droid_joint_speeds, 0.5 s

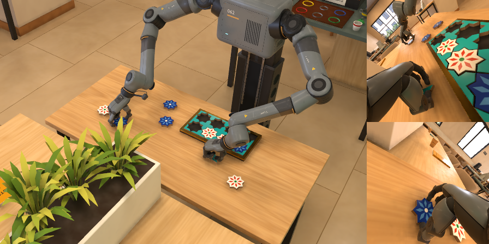R joints 22 61 -56 93 17 -47 79, 580 -346 11, 0 0 -100, 95 -31 0, 37, tips 17 9 115, 27 83 116, 6 44 75, -13 41 67. L joints 48 57 -78 99 94 -34 -46, 500 128 6, 1 0 -100, -15 99 0, 5, tips 17 -31 108, 25 -62 109, 6 -44 75, -13 -40 67. Torso joints 737. Base. Camera 1612 747 1364, -60 -43 -67, -60 80 3

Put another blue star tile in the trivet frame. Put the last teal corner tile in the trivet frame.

[0.00, 0.00, 0.00, -0.01, 0.00, 0.00, 0.00, 0.82, 0.001, 0.005, 0.004, -0.001, -0.007, 0.002, 0.000, -0.001, -0.006, 0.000, 0.000, -0.006, 0.00, -0.01, 0.00, -0.01, 0.00, 0.00, 0.00, 1.00, 0.002, -0.002, -0.005, 0.001, 0.009, -0.005, 0.000, 0.000, -0.005, 0.000, 0.000, -0.005, 0.000, 0.000, 0.000, 0.000]
